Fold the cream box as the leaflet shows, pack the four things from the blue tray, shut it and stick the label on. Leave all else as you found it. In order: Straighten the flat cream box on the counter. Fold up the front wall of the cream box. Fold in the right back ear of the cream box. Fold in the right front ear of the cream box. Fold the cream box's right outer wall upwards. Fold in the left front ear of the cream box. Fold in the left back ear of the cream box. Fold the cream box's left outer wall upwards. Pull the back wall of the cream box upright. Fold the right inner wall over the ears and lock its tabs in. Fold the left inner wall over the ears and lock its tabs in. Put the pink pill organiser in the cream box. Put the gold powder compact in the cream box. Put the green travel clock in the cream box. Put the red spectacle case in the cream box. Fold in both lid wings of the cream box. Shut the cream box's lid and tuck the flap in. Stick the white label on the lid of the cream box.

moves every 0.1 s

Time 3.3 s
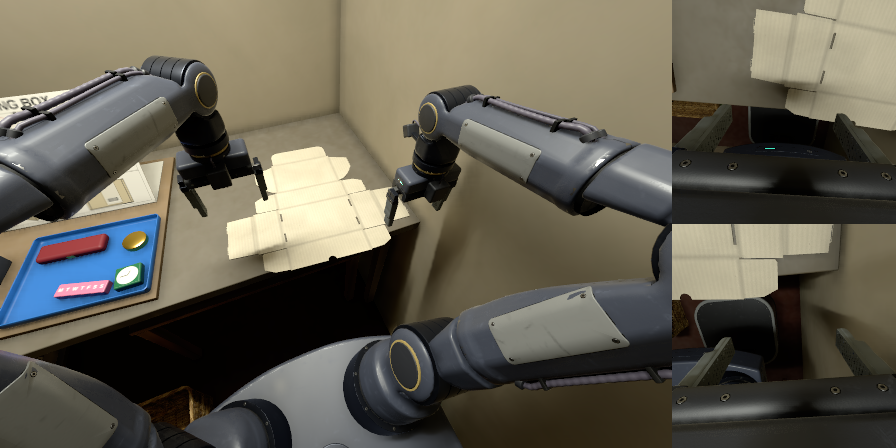C553 R543609340500600500593500537110e570534269 L450599338500600500593500537110e431535262 E479553

R500499499 L500499499
E510500
E536500
E569499
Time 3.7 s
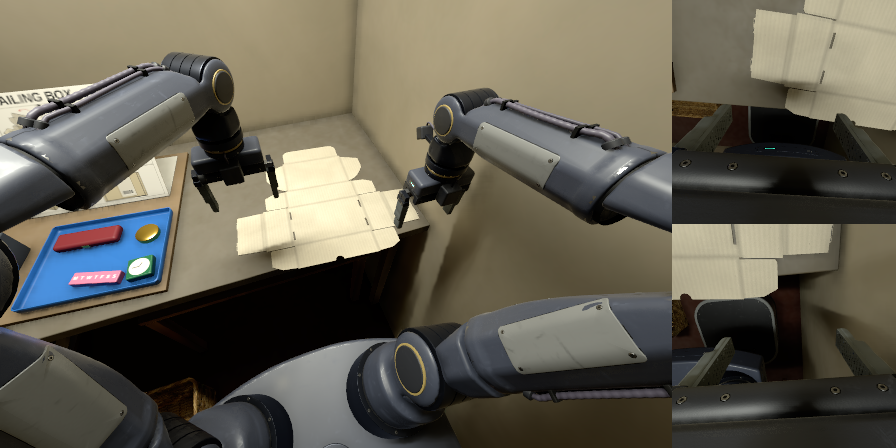C552 R551609337500600500596500529110e573534263 L459599342500600500596500529110e434535268 E483553

E598498
E612498
L499500499 E606499
E582499
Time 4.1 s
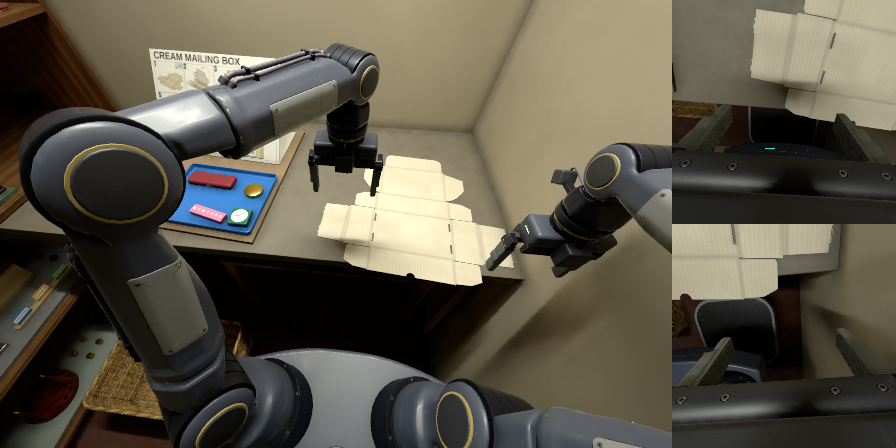C552 R592609304500600500599500484110e579534228 L511599349500600499599500484110e456535294 E509552

hold
hold
hold
hold
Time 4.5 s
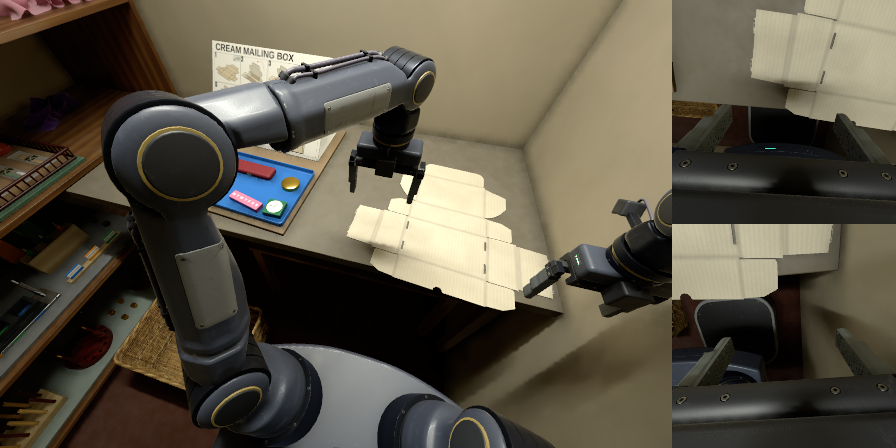C552 R600609293500600500596500473110e578534219 L525599347500600499596500473110e464535298 E516552

hold
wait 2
B499503500
B497513501
B495525502
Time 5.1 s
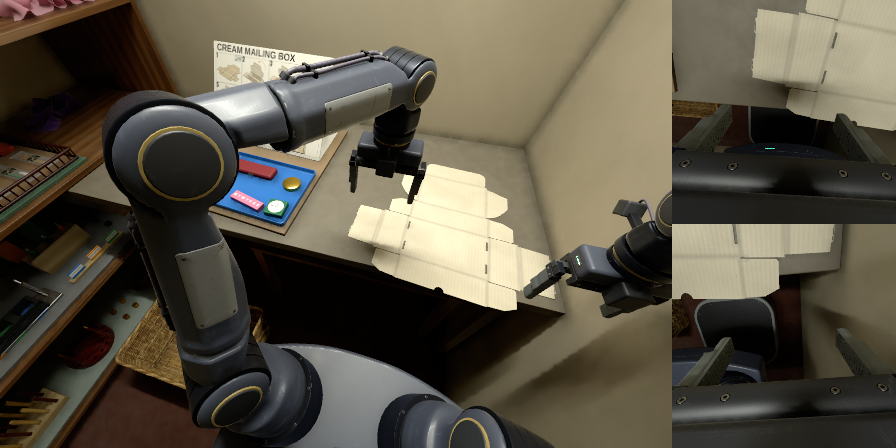C552 R600610293499600500596501473110e577534220 L524599347500600499596500473110e463535298 E516552

B494532503
B495527502
B497513501
hold
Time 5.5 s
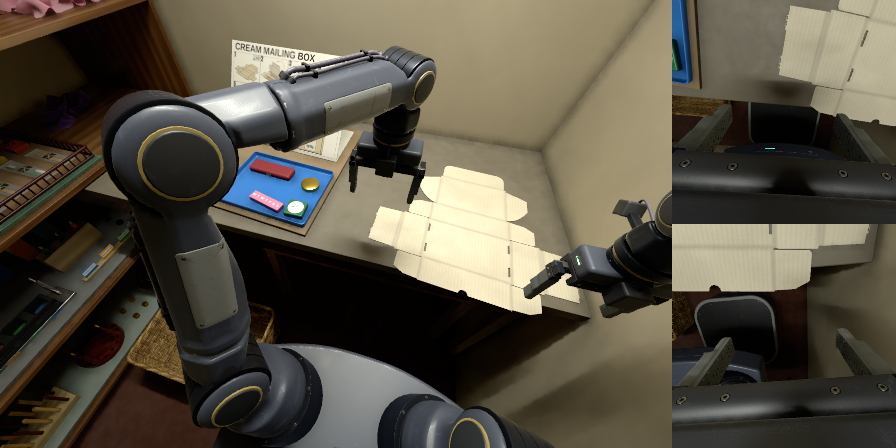C552 R601609293500600500596500473110e580534219 L525599348501600499596499473110e465535298 E516552

hold
hold
hold
L498499499
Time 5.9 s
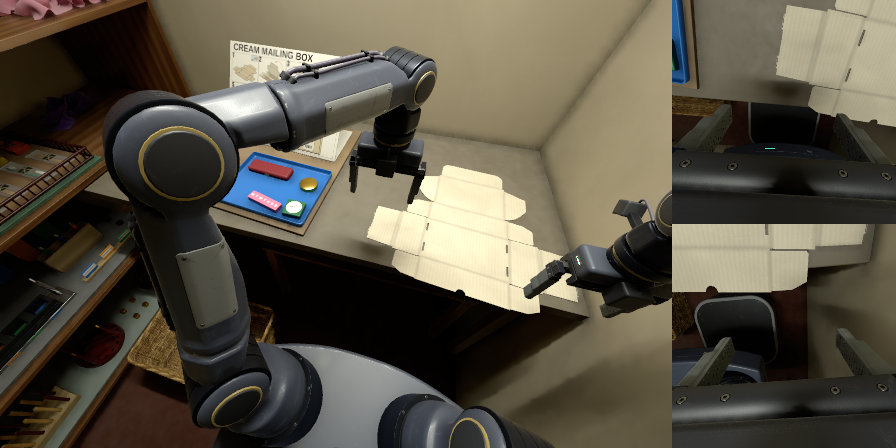C552 R600609293500600500596500473110e578534219 L525599348500600499596500473110e464535298 E516552

hold
hold
R515503520501498495460 L506507511505517501460
R531507542501496491460 L513514524511533501460
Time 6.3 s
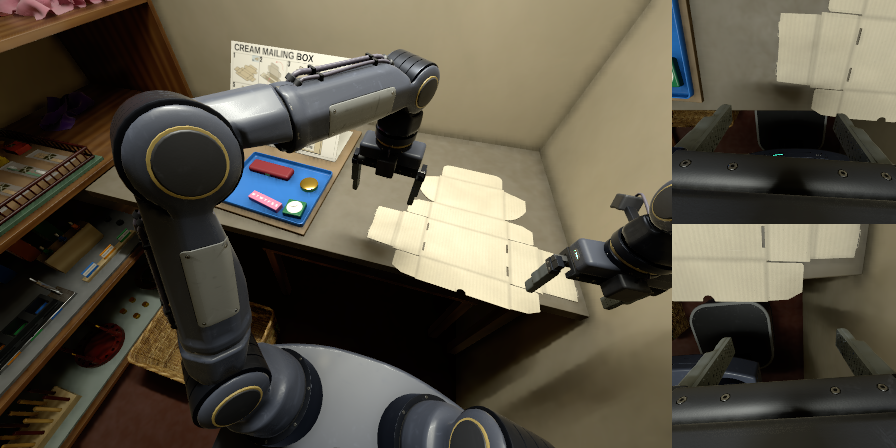C552 R605610299504600501597496475110e580534223 L527601351500600505590502457110e465536300 E516552

R537510551501496490460 L518517530513539501460
R537509551502496489500 L518516529513541502500
R539509553503495488460 L520518532515546502460
R539509553503495488460 L523521535516549502460
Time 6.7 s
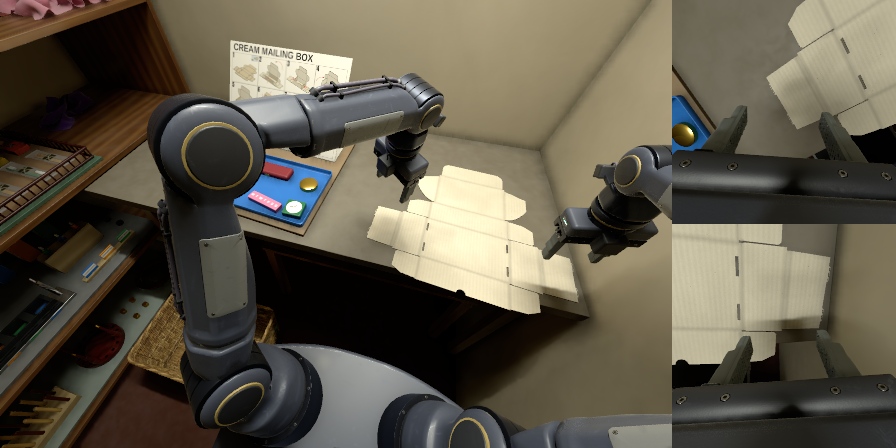C552 R621615322520598504596481481062e588535244 L535609365507597524545518413070e468539305 E516552

R538512552502496489460 L523522534515545501460
R534513547502496491460 L520521529512537501460
R533515545502497492460 L520524528511533501460
R530516541502498493500 L519525528510529501465
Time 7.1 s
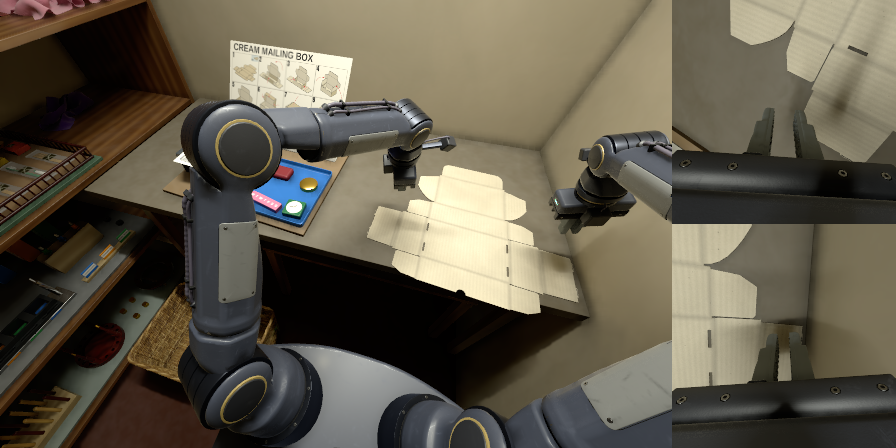C552 R636621342531595507594470485004e594542264 L545620378521592533493535407013e470544314 E516552

R518511525 L512516518506517500500
hold
R500498499
hold
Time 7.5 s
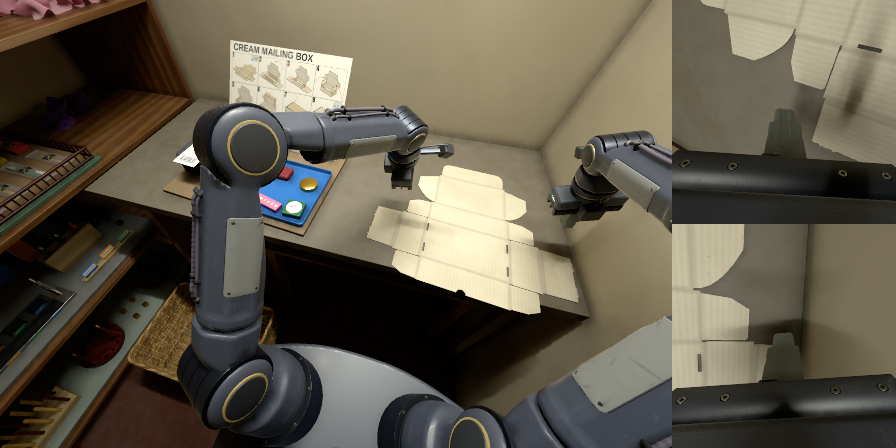C552 R639623346533594508594468485000e596546270 L547623381524591534484538409000e471547318 E516552

hold
R499499500
R498498500
L498499499
R498498499
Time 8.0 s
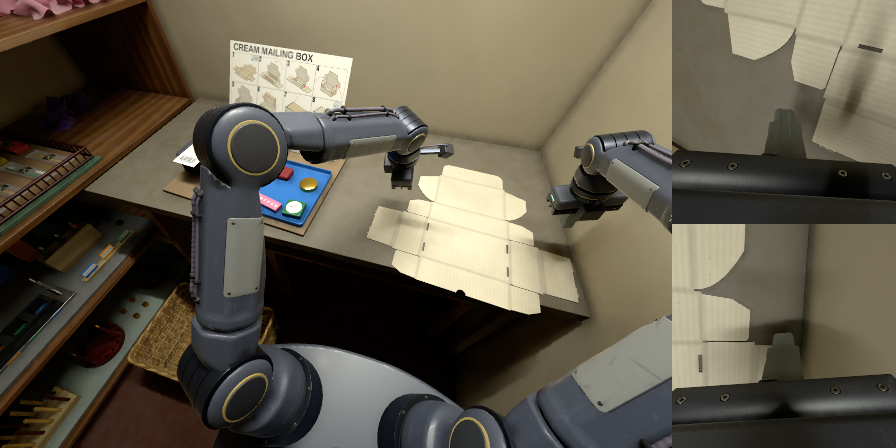C552 R639623346533594508594468485000e596546270 L547623381524591534484538409000e471547318 E516552

R499498499
hold
hold
R499502499 L499502499
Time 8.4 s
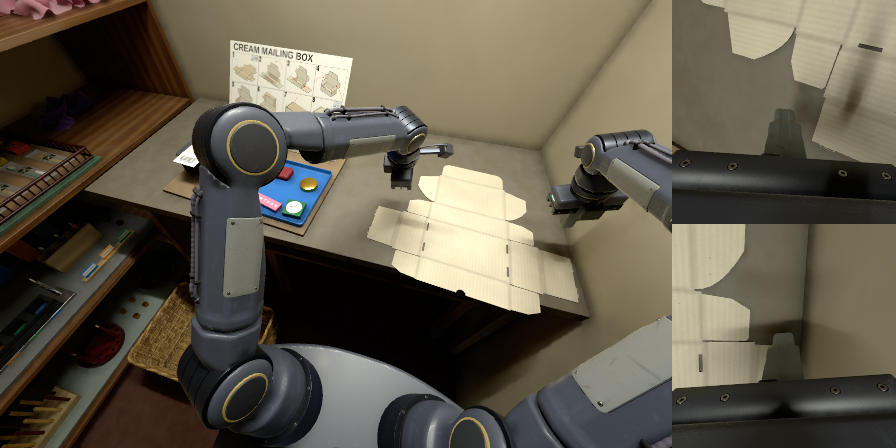C552 R639623346533594508594468485000e596546270 L547623381524591534484538409000e471547317 E516552

R499508499e501510501 L499508499e500509501
R499514499e501518501 L499515499e500517501
R499516499e500520501 L499516499e500520501
R499511499e500514501 L499511500e500514501
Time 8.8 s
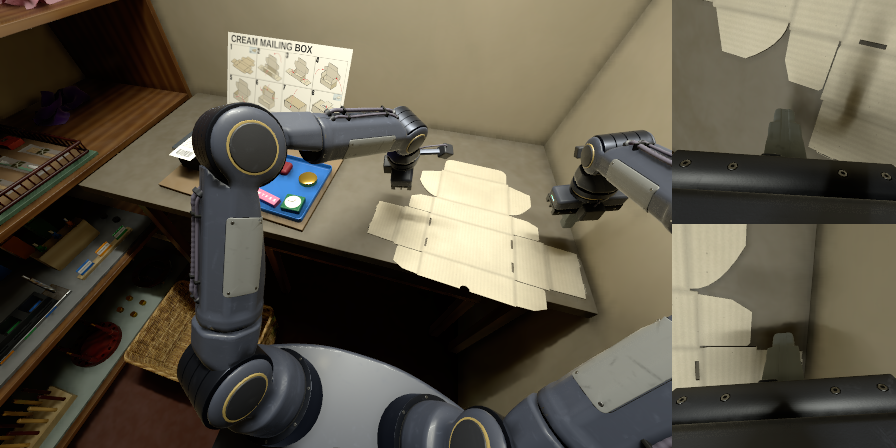C552 R639623346533594508594468485000e596545270 L547623381524591534484538409000e471547318 E516552

R499504499
hold
hold
hold
hold
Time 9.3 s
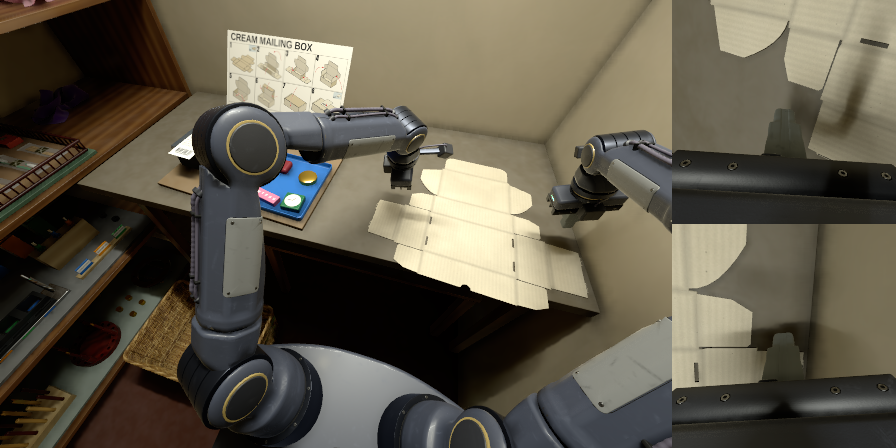C552 R639623346533594508594468485000e596546270 L547623381524591534484538409000e471547318 E516552

R499516498500499500500 L499516497500501500500
R499531496 L499530495
R499531496 L499530496
R498521496 L499521496
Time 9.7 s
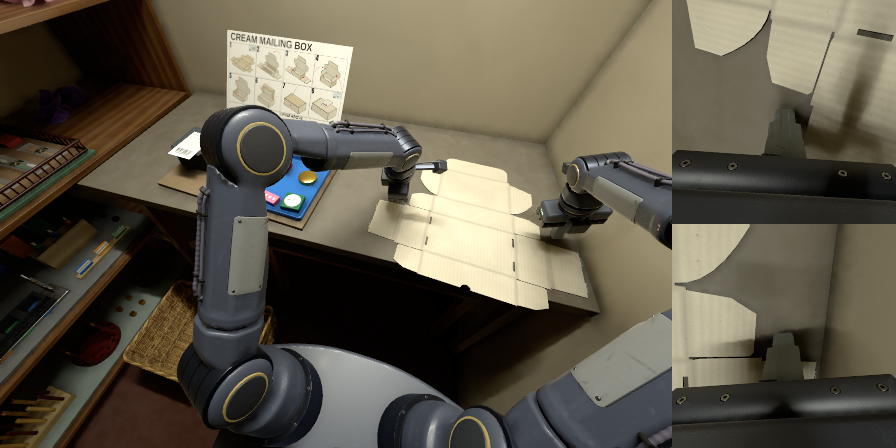C552 R639634345533594508594468486000e597547272 L546634380524591534483538409000e472549319 E516552

R497511494 L497512494
R494504491 L494504491
R485505487499499502500 L484504485499499500500
R475505486499497504500 L472504480499498501500
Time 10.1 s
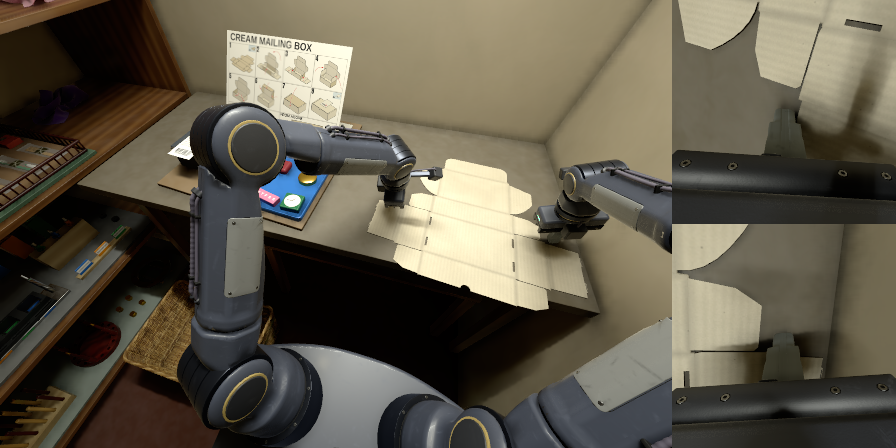C552 R636635343533594510594468487000e596546269 L543635376525590535485540410000e470547317 E516552

R465505488500496507500 L462504480499497501500
R459505492501495508500 L456504482498496501500
R454505494501494509500 L452505483498495502500
R452505495501494510500 L450505482498495502500
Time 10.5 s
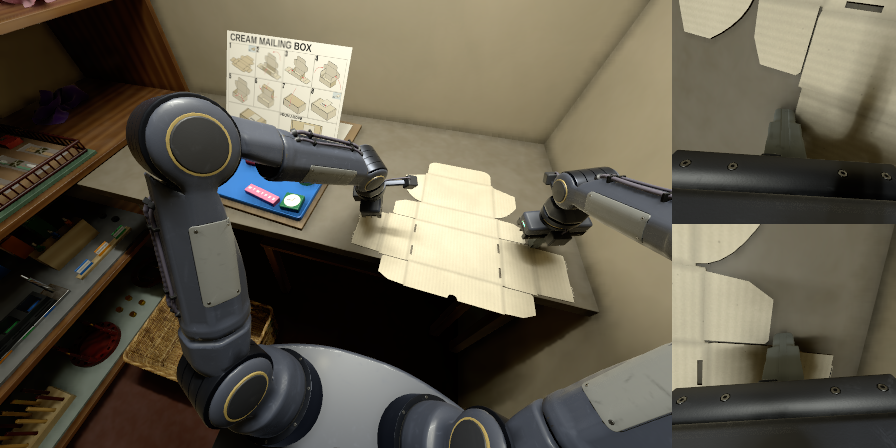C552 R621635340524596515597477493000e594542264 L526635369524590537490540409000e460541310 E516552

R453505496501494510500 L451505482498496502500
R456505496501494509500 L453505483499496502500
R460505497501495509500 L458505485499496502500
R466505497501496507500 L465505488498496502500
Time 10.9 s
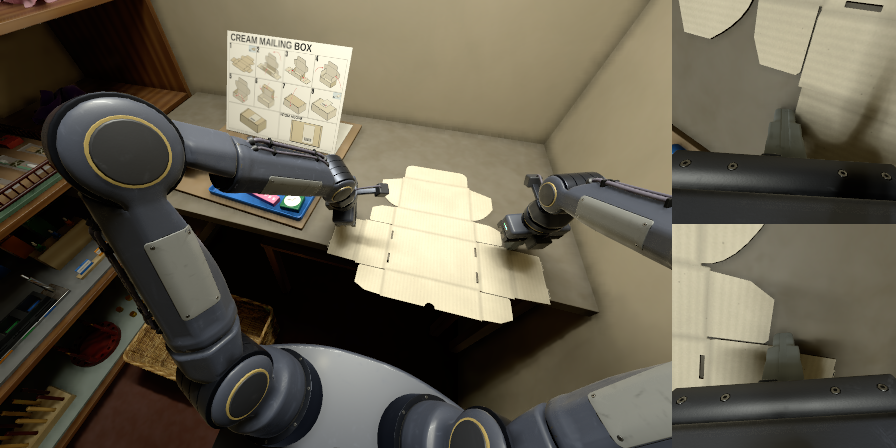C552 R607635339512598518599487500000e593540260 L511635363522590538494540409000e449537301 E516552

R477505498 L477505493
hold
hold
hold
R496498499 L496497499499500502540
